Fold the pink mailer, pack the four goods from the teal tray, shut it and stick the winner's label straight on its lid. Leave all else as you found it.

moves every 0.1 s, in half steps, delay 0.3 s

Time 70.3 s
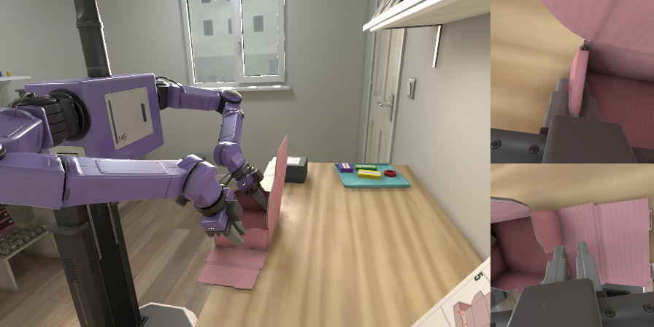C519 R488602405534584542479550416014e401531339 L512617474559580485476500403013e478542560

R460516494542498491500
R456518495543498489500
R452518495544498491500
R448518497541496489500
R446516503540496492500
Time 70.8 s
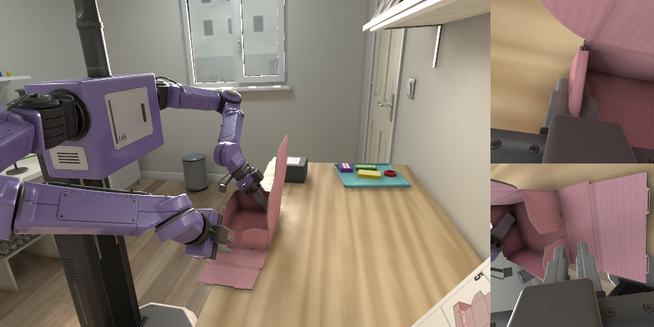C519 R480606403535566566484574435014e389534337 L512617474559580485476500403013e478542560

R444518507536496492500
R443526512536496492500
R443538512536498492500
R461562512534500492500
R487586511530504492500e541570516
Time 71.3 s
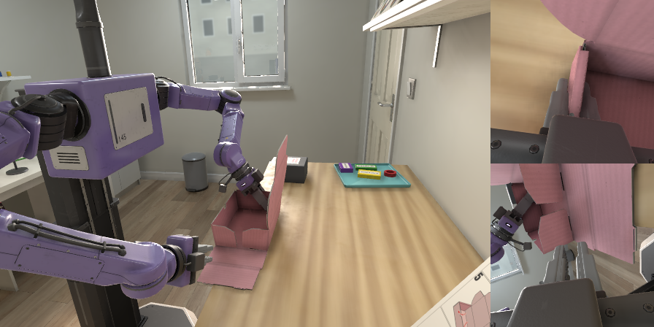C519 R466611403537538585491592462014e383537337 L512617474559580485476500403013e478542560

R505602510526504492500e556594527
R510602507524506495500
R508570505516504495500
R504536502
R502508500
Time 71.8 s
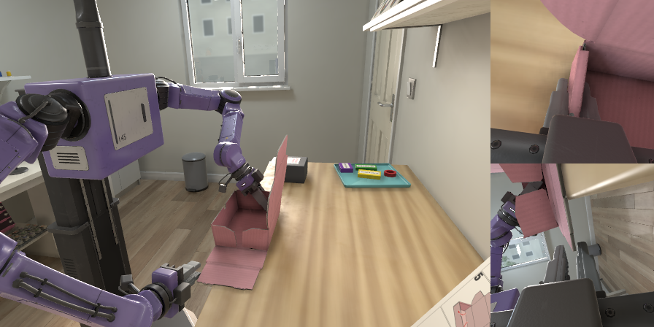C519 R462629405540515590497599485014e392553342 L512617474558580485476500403013e478542560

hold
R500500500
R504500500500502502518
R520500501500512500500
R540500502502522498500
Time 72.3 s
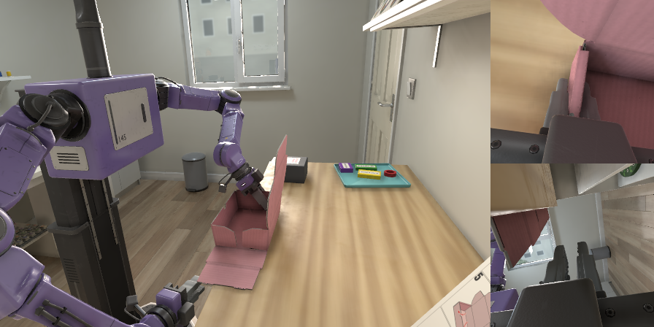C519 R462633406541512590498599488014e394557344 L512617474559580485476500403013e478542560

R552500503502530496500
R554500501502532496500
R536500502500522498500
R518496501
R504472502496502502500
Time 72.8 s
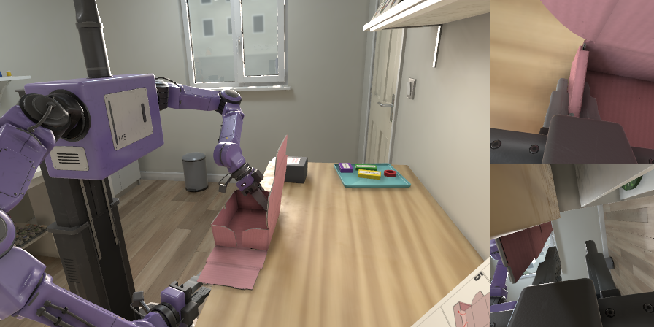C519 R469633406553511584498599489032e394559345 L512617474559580485476500403013e478542560

R502446502492498502500
R500428506488496505500
R503426510484492505500
R503430516479488509500
R507436522473482510500
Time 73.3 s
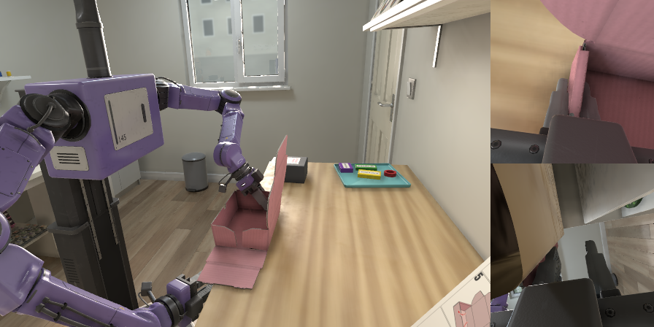C519 R472626407558514580496599485032e391553342 L512617474559580485476500403013e478542560

R510442529467482512500
R512446537465482510500
R517454545465486510500
R519462547466488506500
R516476535476492503500
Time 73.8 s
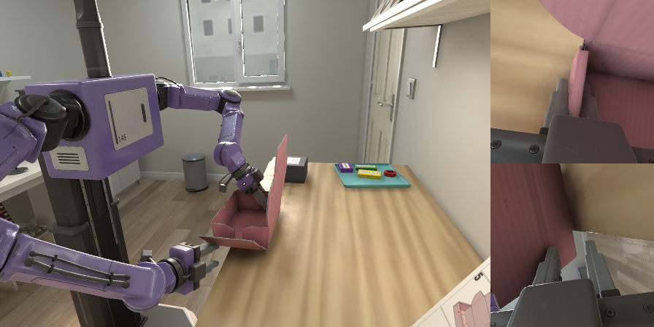C519 R473613411548534581492594466032e389540338 L512617474558580484475498403013e478542561

hold
hold
L502504500
hold
R500500500500500500500
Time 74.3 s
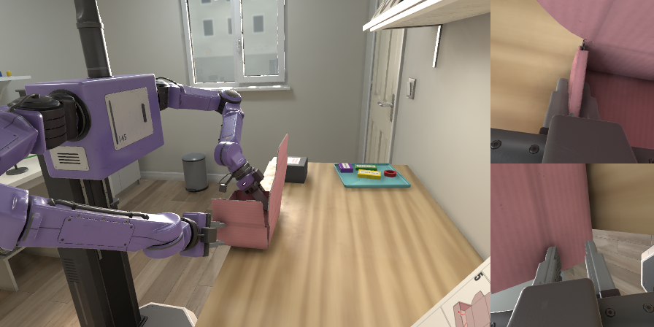C519 R476607419541551576491585448032e394535338 L512617474558580484476498403013e478542561

hold
R500500496
R497508476500498500500
R495516452500494500500
R504514436496492500500
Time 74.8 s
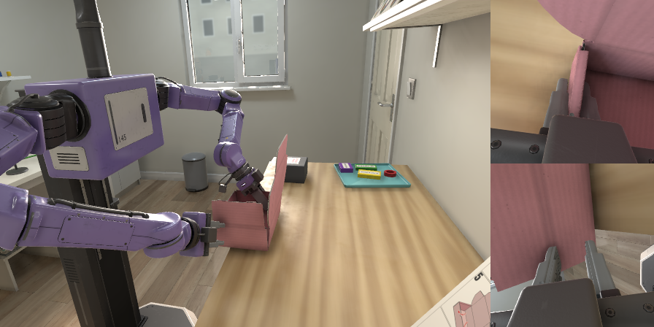C519 R476606418541551576492585448032e394535338 L512617474559580485476499403013e478542560

R520502433490492499500e494500500
R548482437482492497500
R567468448474494498500
R580460467466494498500
R581460489460496498500
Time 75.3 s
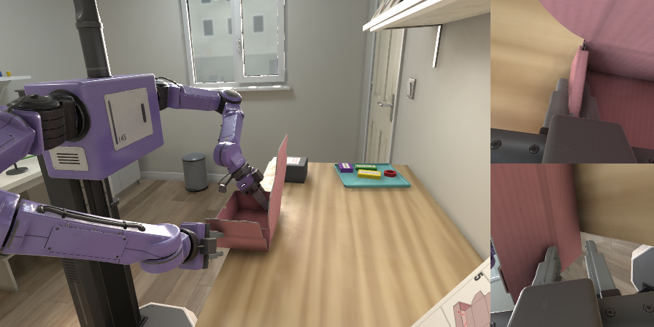C519 R478608407538553576495583445032e391535337 L512617474559580486477500403013e478542560

R567464520458498497500
R551468545458502495500
R534478564461506492500e565452520
R524490569467508488500
R518504567471510486500
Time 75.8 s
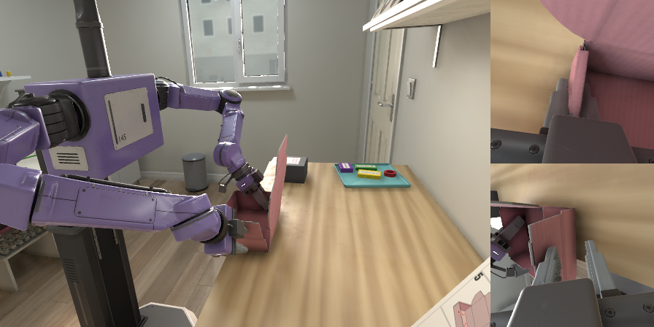C519 R494600403536571560499565424032e405527339 L512617474559580486477500403013e478542560

R516510559473508486500
R511508541481506489500
hold
hold
hold
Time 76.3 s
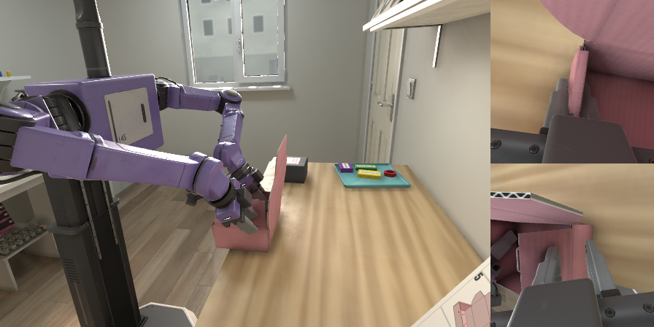C519 R498598417546580539499544410032e419518345 L512617474559579485476500403013e478542560

R500502502
hold
R500504504498502500500
R500512506488508499500
R501520510478514497500
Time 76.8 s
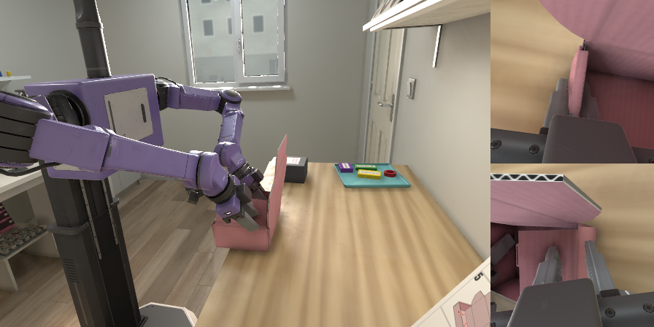C519 R499599419548580537499542409032e419518346 L512617474559579485476500403013e478542560

R501524514470516494500
R503526512467518492500
R503530510467516490500
R501536510471514488500
R500544508473514488500
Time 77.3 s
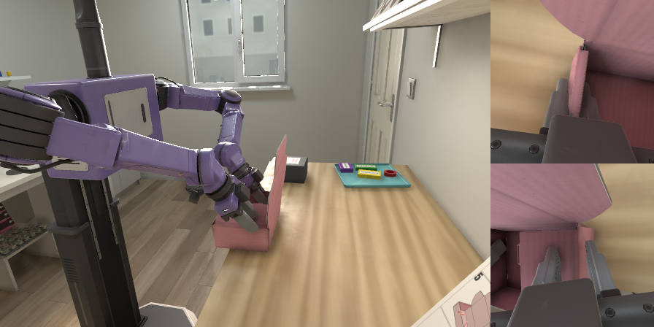C519 R499601420553582521493529405032e426518350 L512617474559579485476500403013e478542560

R500560506477514491500
R500578504476516499500
R506578498474518506500
R502542496480514505500
hold
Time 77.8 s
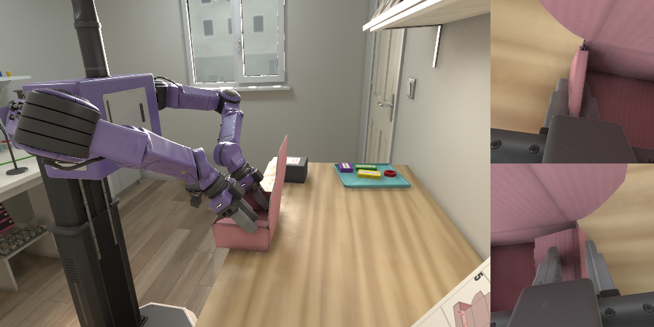C519 R498608422562578498484511402033e437523359 L512617474558580486477500403013e478542560

hold
hold
hold
R500504496498500502490
R500502492498500502490
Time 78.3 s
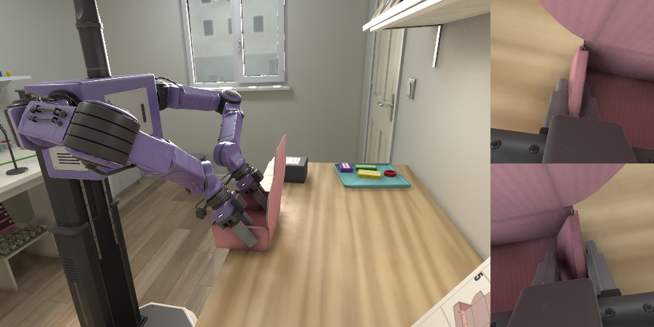C519 R499614422561578486476501403033e442526364 L512617474559580485476500403013e478542560

R500502492500500502490
R500502492500500500490
R499502490498500500490
R499502490498500500490
R502504492496502502490
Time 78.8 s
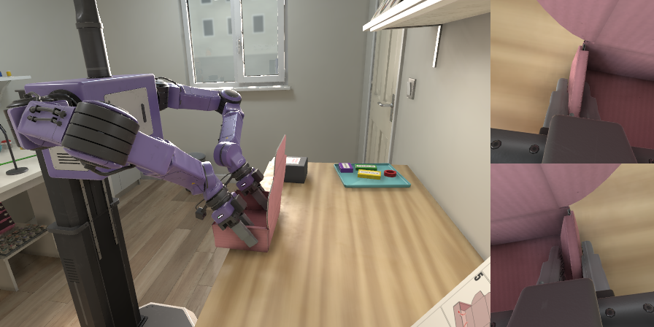C519 R499615421560579486477501403023e441526363 L512617474558580486476500403013e478542560

R502504494496502502491
R502504494496502502492
R502504496498500502492
R502504496498500502492
hold
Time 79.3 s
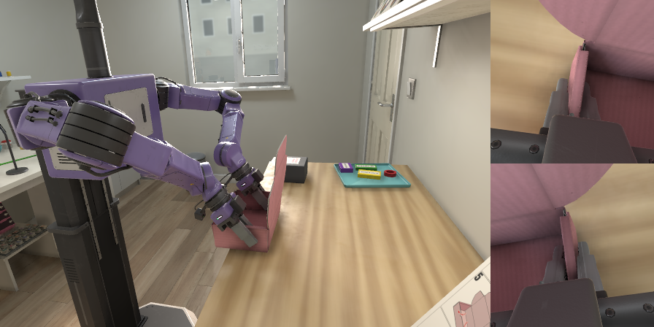C519 R499614421560578486476501403015e441525362 L512617474558580485476500403013e478542560

hold
hold
hold
hold
hold
hold
